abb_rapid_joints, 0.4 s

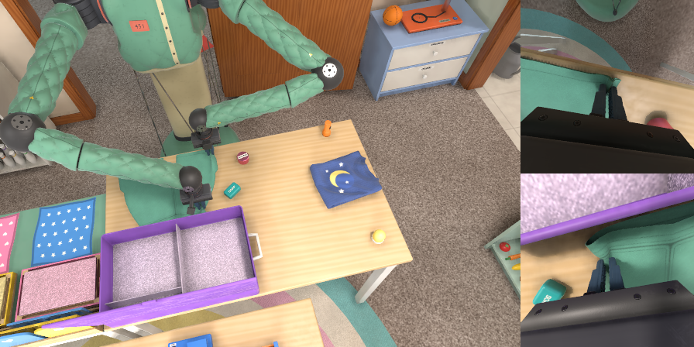R joints 89 19 -119 96 -95 61 80, 719 39 794, 0 1 -100, -1 -100 -1, 9. L joints 64 45 -99 131 57 -83 90, 474 107 794, 1 1 -100, 0 100 1, 7. Torso joints 729. Base. Camera 1387 202 2048, -52 6 -85, 20 98 -5
T_ROB_R: MoveAbsJ [89.1,18.7,-118.9,96.4,-94.8,60.6,79.8], vmax, fine, tool0;
T_ROB_R: g_MoveTo 8.6;
T_ROB_L: MoveAbsJ [64.0,44.6,-99.4,131.2,56.8,-82.7,90.3], vmax, fine, tool0;
T_ROB_L: g_MoveTo 6.9;
Set_torso [728.5];
Set_base [0.0,0.0,0.0];

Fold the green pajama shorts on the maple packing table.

T_ROB_R: MoveAbsJ [90.6,21.2,-117.5,99.1,-94.0,60.4,79.2], vmax, fine, tool0;
T_ROB_R: g_MoveTo 8.1;
T_ROB_L: MoveAbsJ [67.9,42.8,-97.4,133.9,62.2,-88.0,93.2], vmax, fine, tool0;
T_ROB_L: g_MoveTo 1.4;
Set_base [0.0,-0.1,0.0];
